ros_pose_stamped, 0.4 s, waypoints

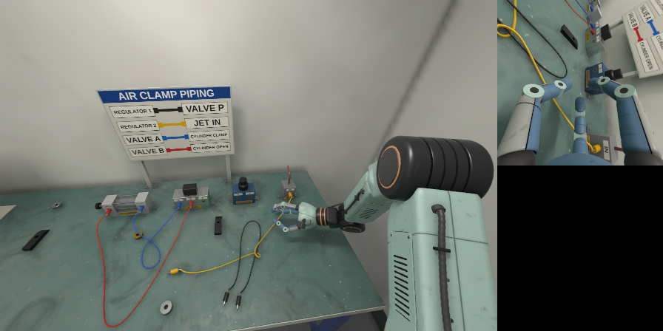R 495 35 938, 45 82 -36, 85 -25 47, 30, tips 0 -22 147, 20 11 147, -20 12 146. Base. Head -7 38. Camera 59 199 1522, 79 -10 -61, -13 -99 0
pose: {position: {x: 0.4946, y: 0.0352, z: 0.9378}, orientation: {x: -0.577, y: -0.591, z: -0.543, w: 0.153}}
gripper: {position: 0.0296}
thumb: {thumb_x: 0.0000, thumb_y: -0.0224, thumb_z: 0.1466}
index: {index_x: 0.0198, index_y: 0.0113, index_z: 0.1466}
middle: {middle_x: -0.0200, middle_y: 0.0118, middle_z: 0.1465}
base: {forward: 0.0000, left: 0.0000, turn_left: 0.000}
head: {pan: -0.129, tilt: 0.655}

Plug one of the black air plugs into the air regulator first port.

pose: {position: {x: 0.4594, y: 0.0788, z: 0.9375}, orientation: {x: -0.438, y: -0.717, z: -0.476, w: 0.259}}
thumb: {thumb_x: 0.0000, thumb_y: -0.0228, thumb_z: 0.1466}
index: {index_x: 0.0197, index_y: 0.0112, index_z: 0.1467}
middle: {middle_x: -0.0201, middle_y: 0.0120, middle_z: 0.1466}
base: {forward: 0.0003, left: 0.0000, turn_left: 0.000}
